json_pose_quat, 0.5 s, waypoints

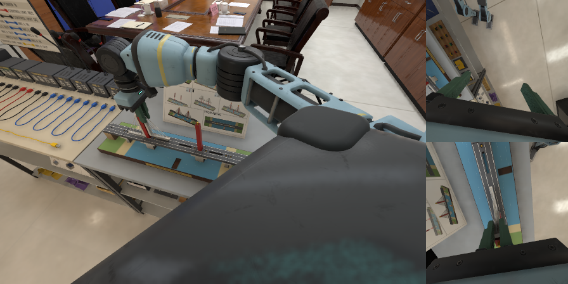R 613 -122 994, 0 -1 -100, -58 81 0, 11. L 358 304 1181, 0 0 -100, 0 100 0, 110. Base. Head -38 51. Camera 124 -46 1392, 50 -39 -78, -61 -79 0
{"right": {"position": [0.613, -0.122, 0.994], "rotation": [0.001, 0.304, -0.953, 0.003], "gripper": 0.011}, "left": {"position": [0.358, 0.304, 1.181], "rotation": [0.000, -0.001, 1.000, 0.001], "gripper": 0.110}, "base": [0.000, 0.000, 0.000], "head": [-0.661, 0.891]}

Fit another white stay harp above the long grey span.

{"right": {"position": [0.613, -0.122, 0.985], "rotation": [0.003, 0.304, -0.953, -0.001], "gripper": 0.000}, "left": {"position": [0.358, 0.303, 1.181]}}
